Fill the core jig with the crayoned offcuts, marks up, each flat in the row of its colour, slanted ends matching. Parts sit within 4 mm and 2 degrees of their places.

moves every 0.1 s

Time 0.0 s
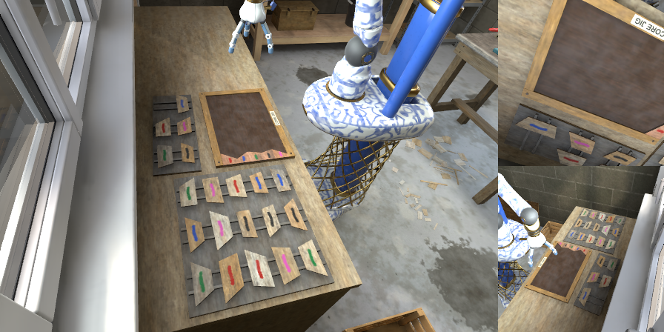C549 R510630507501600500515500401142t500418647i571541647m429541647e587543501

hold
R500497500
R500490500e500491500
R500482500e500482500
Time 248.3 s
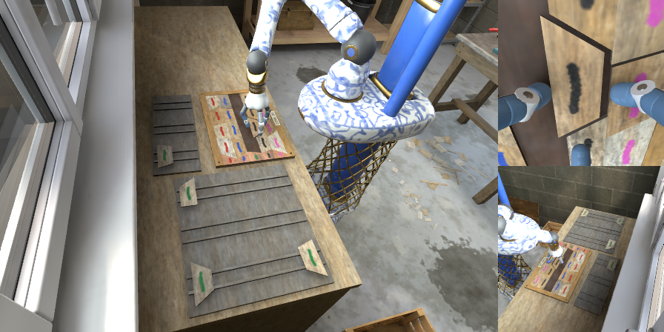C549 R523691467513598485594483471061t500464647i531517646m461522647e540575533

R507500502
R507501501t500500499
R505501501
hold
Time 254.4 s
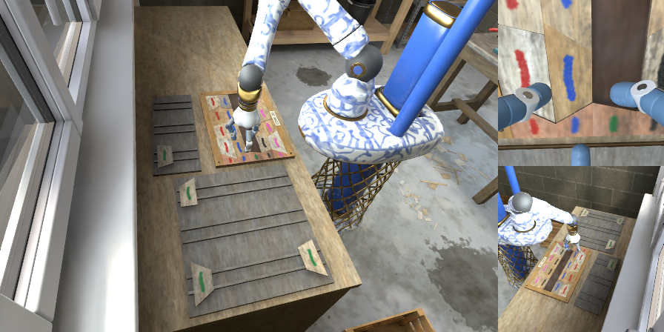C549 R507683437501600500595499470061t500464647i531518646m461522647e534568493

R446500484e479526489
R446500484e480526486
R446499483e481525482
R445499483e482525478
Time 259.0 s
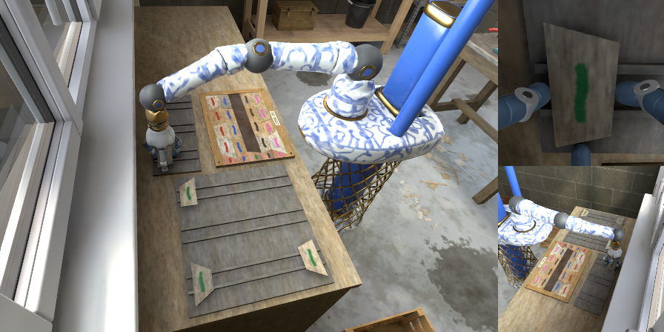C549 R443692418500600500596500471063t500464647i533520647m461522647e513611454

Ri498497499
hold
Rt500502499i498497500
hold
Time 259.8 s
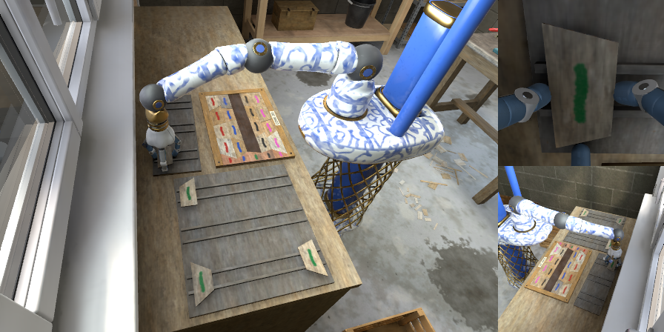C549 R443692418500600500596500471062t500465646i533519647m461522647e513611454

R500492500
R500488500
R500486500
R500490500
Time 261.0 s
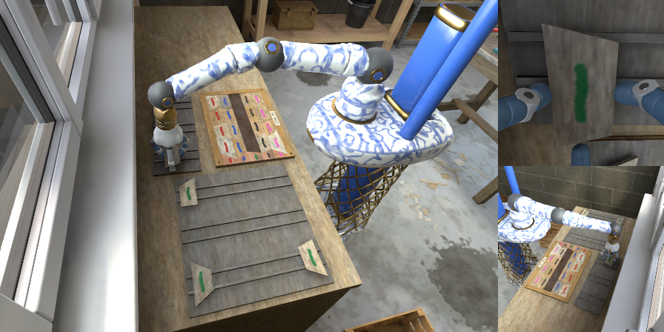C549 R452687414500600500596500471062t500465647i533519647m461522647e521608451

B488510500
B496507500
B501515500
B501527500
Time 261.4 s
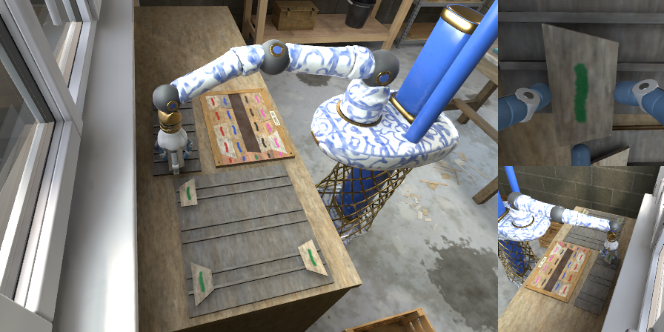C549 R454687410500600500596500471062t500465647i533519647m461522647e525608448

B500536500
R501499499 B500536500
B500528499
B500514499
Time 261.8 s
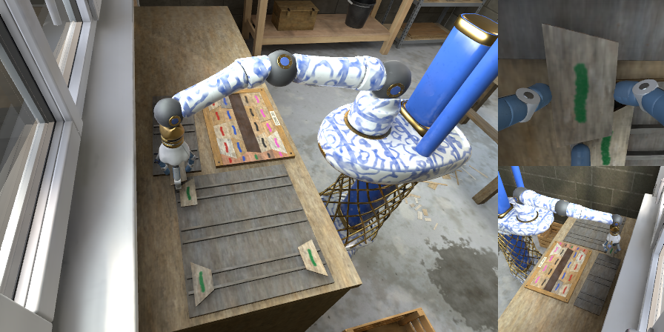C549 R458687397500600501596500471062t500465647i533519647m461522647e528608434

hold
hold
hold
hold
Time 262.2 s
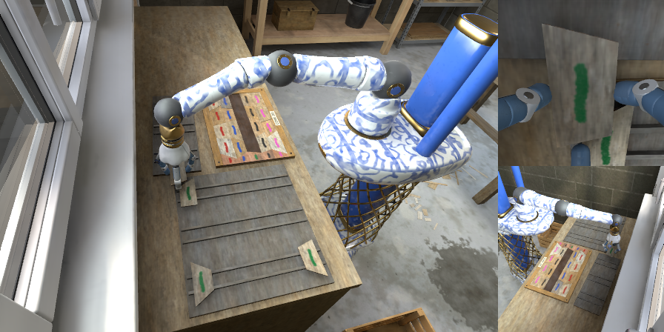C549 R458687397500600500596500471062t500465647i533519647m461522647e528608434

hold
hold
R503496502500504500500
R506492506501509500500
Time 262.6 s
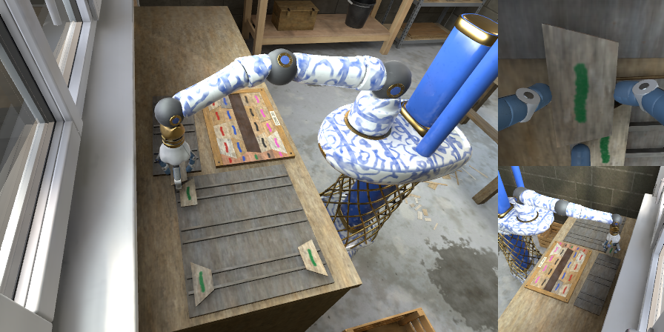C549 R458686398500600501594500467062t500465647i533519647m461522647e528607434

R510489511501517501500
R515491514501523501500
R519494518501529501500
R522497521502533501500
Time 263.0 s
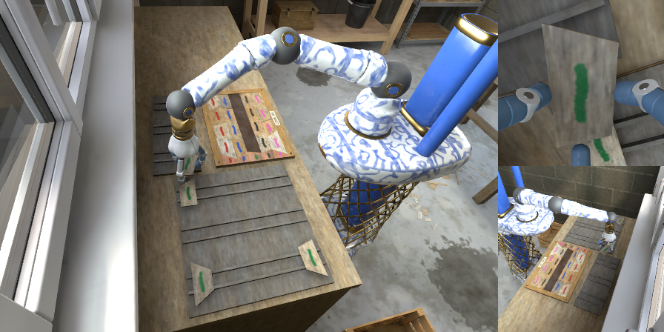C549 R465683404499600503577503436062t500465647i533519647m461522647e530597444

R523499522502536501500
R523500522502537502500e508476521
R523500522501536502500
R523500522501536502500
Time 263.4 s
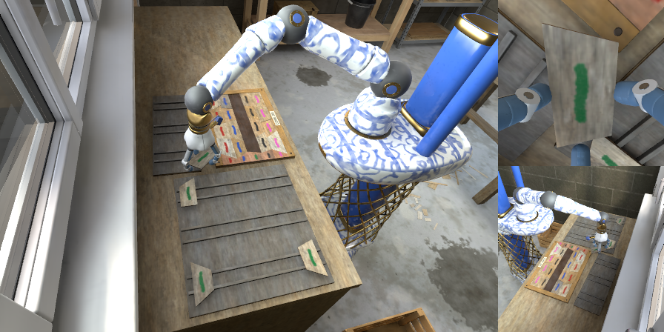C549 R475683413498600506535507407062t500465647i533519647m461522647e533586453

R523499521501536502500
R523499521502536503500
R524500522501536503500
R523500522501536504500
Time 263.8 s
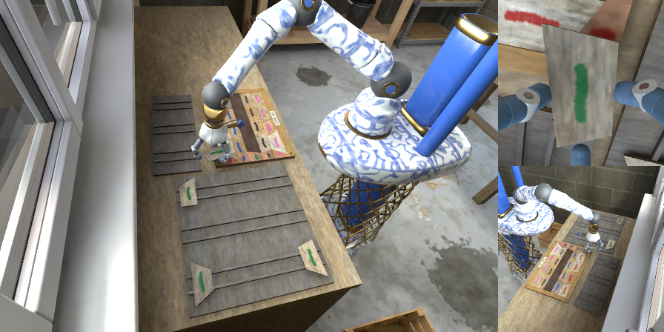C549 R485683421497599510484509402062t500465647i533519647m461522647e539575456

R523499522501536504500e513479503
R523499521501536504500e513480502
R523500522501536504500e513480500
R523500522501536505500e513480497
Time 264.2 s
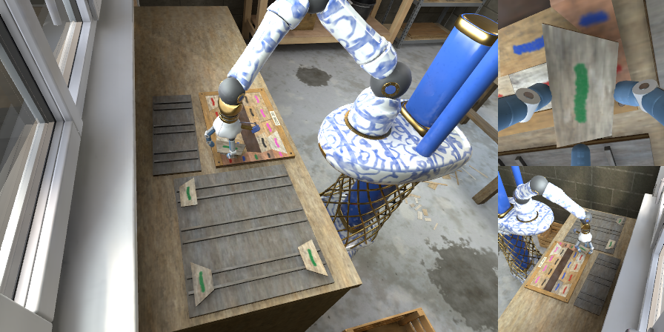C549 R495683430496599514437508423062t500465647i533519647m461522647e545566456

R523500521501536505500
R523499522501536506500
R523499522500535506500
R524500521500536506500
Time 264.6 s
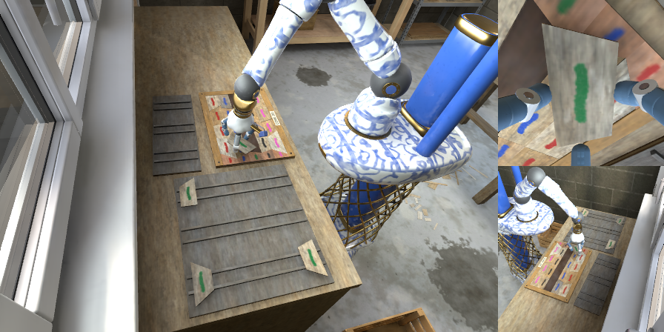C549 R505683439495598517407502464062t500465647i533519647m461522647e550557453

R523501521500536506500
R522501521501535507500
R520504519501531506500
R518507516500526506500
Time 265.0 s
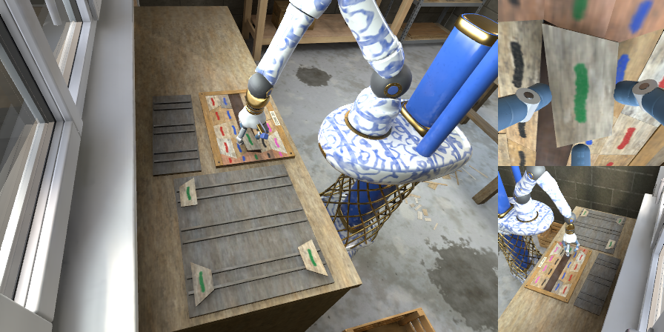C549 R514684446495598520401493511062t500465647i533519647m461522647e555552448

R513508512500519504500e501499494
R508505508500513503500
R504503504500507501500
hold
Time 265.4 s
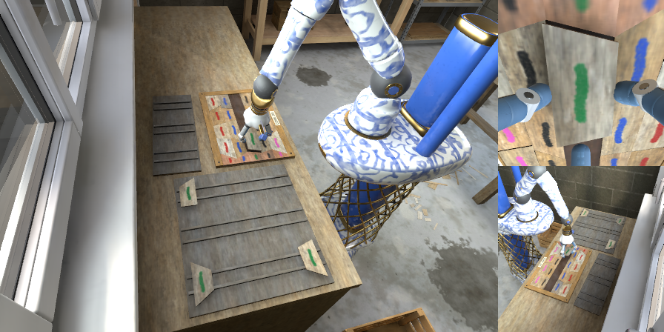C549 R518686449495598521404489527062t500465647i533519647m461522647e555552446

hold
hold
R499503502
R498505505
R498507505
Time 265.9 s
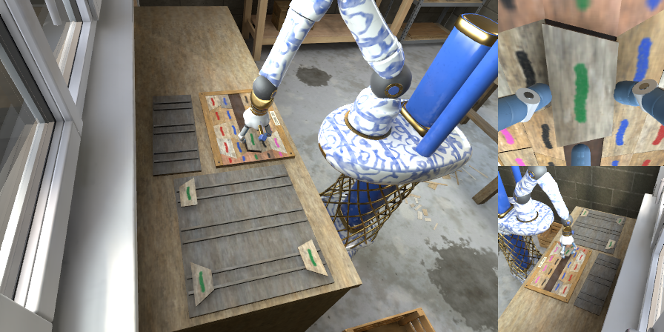C549 R517688450495598522404489527062t500465647i533519647m461522647e554553446

R499506503
R499505500
R499504500
R500502500
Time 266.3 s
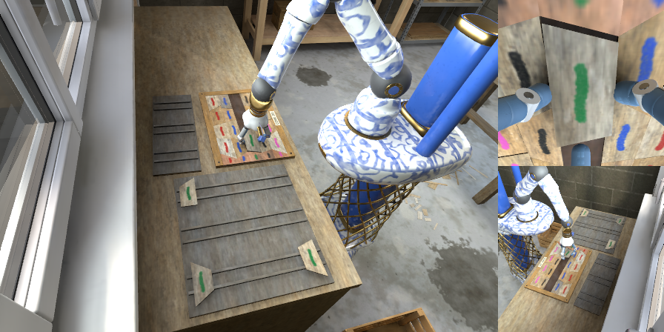C549 R517690451495598522404489527062t500465647i533519647m461522647e552554446

hold
hold
hold
Rt500493500i503502500m503498500
Rt500490500i504503500
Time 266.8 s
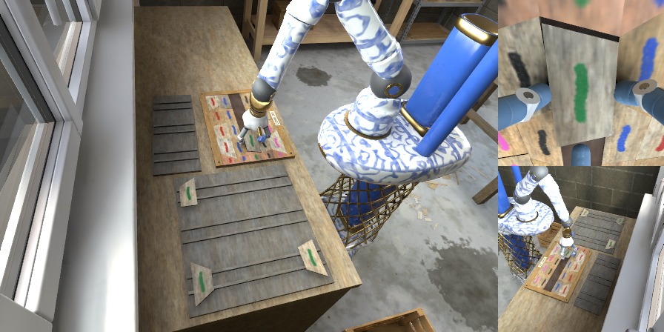C549 R517690451495598522404489527063t500464647i533519647m462522647e552554446

Rt500489500i505503500
Rt500498500i502501500
Rt500504500i499500500
Rt500506500
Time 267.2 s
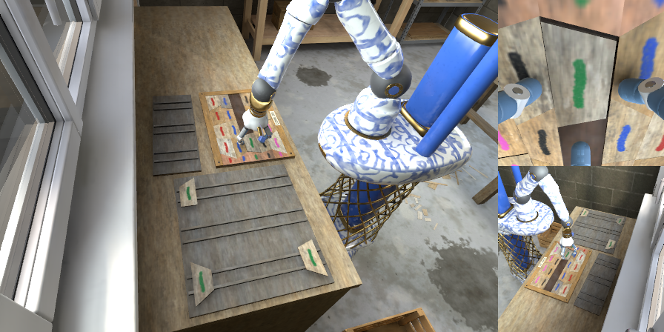C549 R517690451495598522404489527069t500457647i537521647m464520647e552554446

Ri499499500
hold
hold
R500502502491500497500
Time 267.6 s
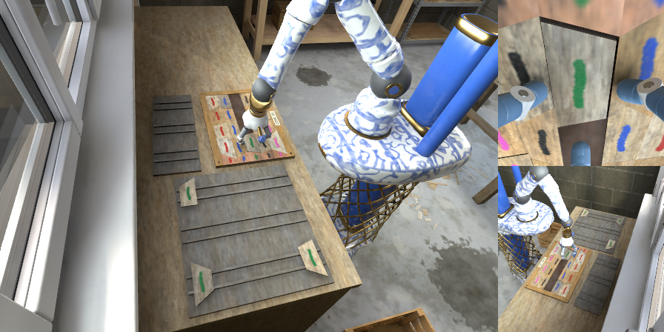C549 R517690451495598521404490527065t500461647i536521647m464520647e552554446

R500503503483500494500
R499504505479500493500
R499503502480500493500
R500502499486500496500i500500499
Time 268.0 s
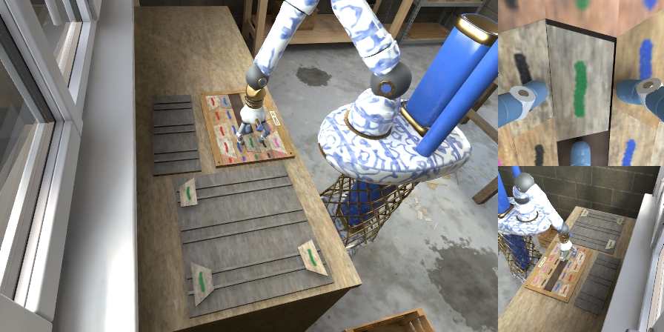C549 R517691451503600493404505528065t500461647i536520647m464520647e555559470

R501501497
R501501495
R501501495i501500500m501501500
hold
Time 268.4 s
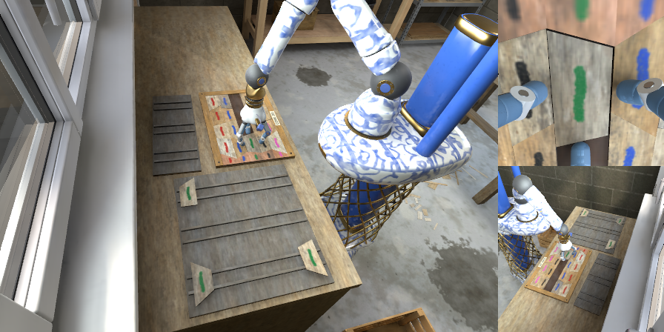C549 R517691449503600491404506528066t500461647i536520646m463521646e555560473

Ri500500501m502501501
R500500501m503500501
R499500503
R499500503m503500500
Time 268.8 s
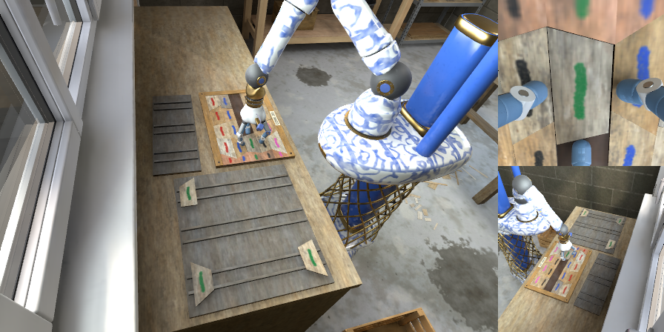C549 R517691450503600491404506528064t500461647i536520647m466520647e556560474

hold
Rm499501499
Rm496501499
Rm496500499
Rm498500500
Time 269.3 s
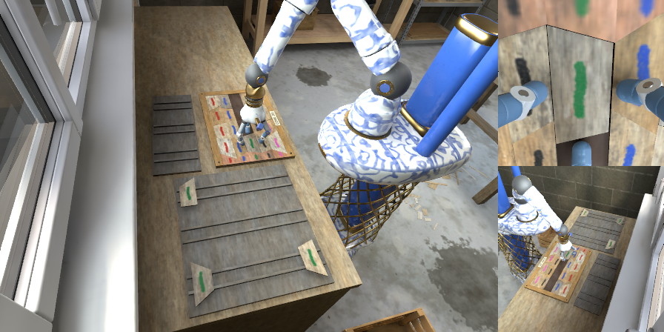C549 R517691450503600491404506528065t500461647i536520647m464521646e556561474

hold
R500495500
R501490499
R503485495500496500500m501500500
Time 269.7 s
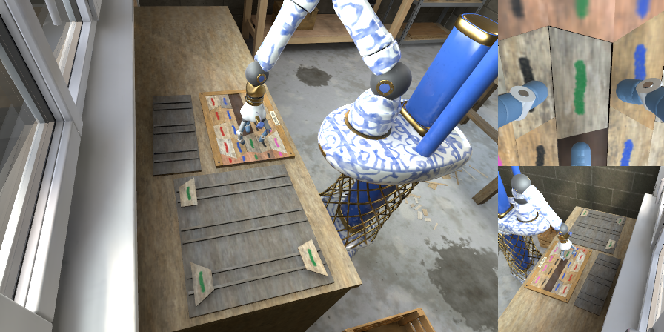C549 R517689450503600491404506527066t500461647i536520647m464521646e557559474

R505484488500491501500
R508485478500484501500e507491496
R511488469500477502500
R515494461499470502500
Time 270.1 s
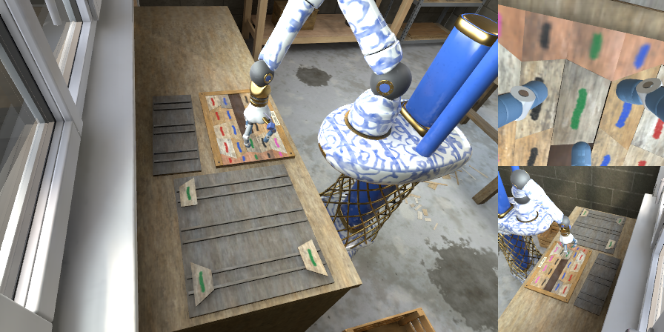C549 R520683440503600492400503501065t500461647i536520647m464521646e560555471

R517498455499466503500
R518499452500464503500
R519500452500464503500
R519500451499463503500e490503479
